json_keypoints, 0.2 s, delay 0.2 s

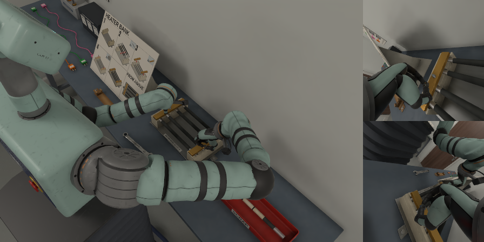R 415 -161 83, 0 1 -100, -27 96 1, 3, tips 15 27 90, 15 49 91, 6 37 53. L 453 85 80, -1 0 -100, -56 -83 0, 3, tips 15 -28 90, 15 -49 92, 5 -38 52. Base. Camera -108 -540 1011, 46 44 -77, 68 -74 -1
{"right": {"points": [415.3, -162.0, 202.8, 418.0, -172.4, 82.8, 411.7, -150.0, 82.9], "thumb": [14.8, 27.4, 89.7], "index": [15.3, 49.2, 90.7], "middle": [5.6, 37.5, 52.7]}, "left": {"points": [453.9, 84.5, 199.7, 447.0, 75.3, 79.7, 459.6, 94.1, 79.7], "thumb": [14.6, -28.0, 90.2], "index": [15.2, -48.9, 91.6], "middle": [5.3, -37.6, 52.5]}, "base": [0.0, 0.0, 0.000]}

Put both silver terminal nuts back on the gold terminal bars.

{"right": {"points": [452.2, -137.7, 195.9, 455.9, -146.2, 75.9, 447.4, -128.1, 76.0], "thumb": [15.5, 34.3, 86.5], "index": [16.4, 42.4, 87.2], "middle": [5.6, 37.5, 52.6]}, "left": {"points": [483.0, 87.6, 192.9, 478.7, 79.0, 72.9, 487.2, 97.3, 72.9], "thumb": [15.6, -36.0, 86.7], "index": [16.3, -41.4, 87.8], "middle": [5.3, -37.6, 52.4]}, "base": [0.0, 0.1, 0.000]}
